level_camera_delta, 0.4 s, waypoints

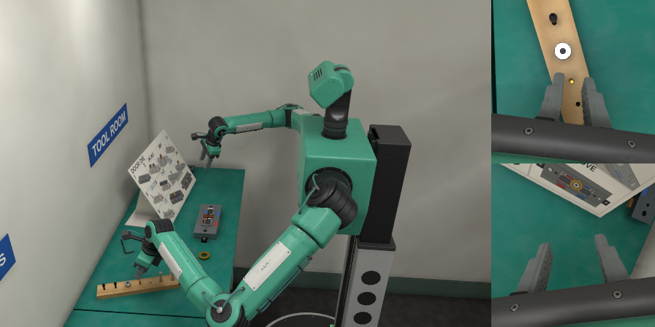R -165 918 1756, -31 93 19, -44 -32 84, 48. L -327 1004 1106, -39 92 8, 21 0 98, 21. Base. Camera 1071, 1 46 89, 100 -3 0

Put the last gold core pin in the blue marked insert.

R500500500 L499533501500499500500 B500500500
